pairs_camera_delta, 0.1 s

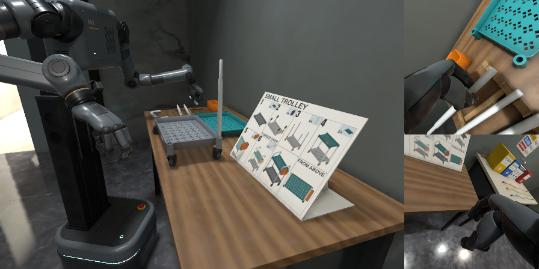R -225 49 558, -1 94 35, 90 16 -40, 50, tips 17 13 123, 27 80 125, 6 80 125, -13 40 66. L -50 -228 1541, -28 83 49, -95 -16 -27, 7, tips 16 -35 123, 24 -57 125, 6 -60 124, -13 -42 57. Base. Camera 413, 0 -94 -35

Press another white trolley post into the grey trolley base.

R: position x=+0 y=+0 z=+0 grip=-1 thumb thumb_x=+0 thumb_y=+0 thumb_z=+0 index index_x=+0 index_y=+0 index_z=+0 middle middle_x=+0 middle_y=+0 middle_z=+0 ring ring_x=+0 ring_y=+1 ring_z=-1 | L: position x=+0 y=+0 z=+0 rotation rx=+0.0 ry=-0.1 rz=+0.2 grip=-7 thumb thumb_x=+4 thumb_y=-24 thumb_z=-9 index index_x=-1 index_y=+13 index_z=-5 middle middle_x=+0 middle_y=+13 middle_z=-6 ring ring_x=+0 ring_y=-1 ring_z=-1 | base forward=+0 left=+0 turn_left=+0.0
